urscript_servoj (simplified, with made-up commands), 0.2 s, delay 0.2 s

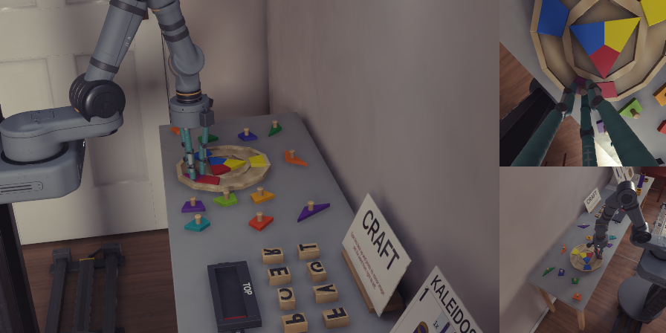R joints -9 -14 21 143 -5 19 100, 428 113 32, -1 0 -100, 99 15 -1, 25. Torso joints 669. Base. Camera 361 -1575 872, 11 89 -44, 99 -15 -4
servoj([-0.1510, -0.2493, 0.3675, 2.4984, -0.0858, 0.3270, 1.7410])
rq_move(206)
set_torso([0.669])
set_base([0.000, 0.000, 0.0000])

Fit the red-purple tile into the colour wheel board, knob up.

servoj([-0.1165, -0.2746, 0.2708, 2.4575, -0.1271, 0.4861, 1.5834])
rq_move(196)
